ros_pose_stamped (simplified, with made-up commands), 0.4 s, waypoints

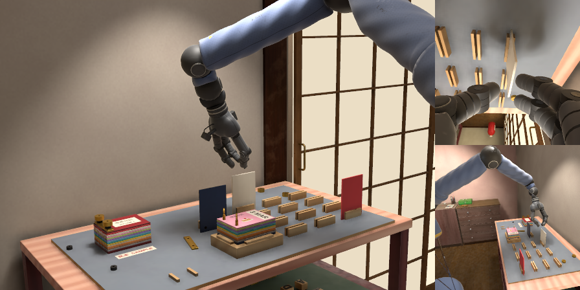R 591 -890 186, -26 -37 -89, 74 -67 6, 19, tips 0 -21 177, 15 20 178, -15 20 178. Base. Camera 377 673 552, 17 -97 -20, -99 -17 -2
pose: {position: {x: 0.5907, y: -0.8898, z: 0.1864}, orientation: {x: 0.891, y: 0.391, z: -0.196, w: 0.121}}
gripper: {position: 0.0187}
thumb: {thumb_x: 0.0000, thumb_y: -0.0214, thumb_z: 0.1768}
index: {index_x: 0.0152, index_y: 0.0198, index_z: 0.1782}
middle: {middle_x: -0.0152, middle_y: 0.0199, middle_z: 0.1782}
base: {forward: 0.0000, left: 0.0000, turn_left: 0.000}

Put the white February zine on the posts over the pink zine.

pose: {position: {x: 0.5999, y: -0.9017, z: 0.1669}, orientation: {x: 0.894, y: 0.366, z: -0.239, w: 0.096}}
index: {index_x: 0.0152, index_y: 0.0200, index_z: 0.1775}
middle: {middle_x: -0.0152, middle_y: 0.0200, middle_z: 0.1781}
base: {forward: 0.0000, left: -0.0001, turn_left: 0.000}
